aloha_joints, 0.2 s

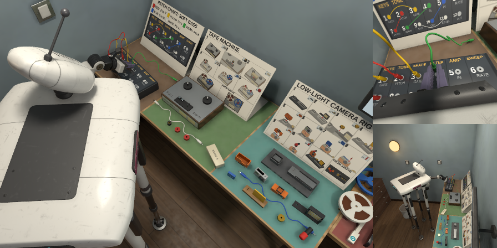R joints -70 79 81 127 100 49 -8, 740 -88 105, 53 -62 -58, -76 -65 0, 10. Torso joints 513. Base. Camera -401 -349 1129, 58 -2 -82, -5 -100 -1
[-1.218, 1.383, 1.414, 2.213, 1.748, 0.858, -0.145, 0.09, 0.513, 0.000, 0.000, 0.000]

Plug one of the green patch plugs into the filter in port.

[-1.215, 1.378, 1.434, 2.207, 1.761, 0.857, -0.142, 0.00, 0.513, 0.000, 0.000, 0.000]
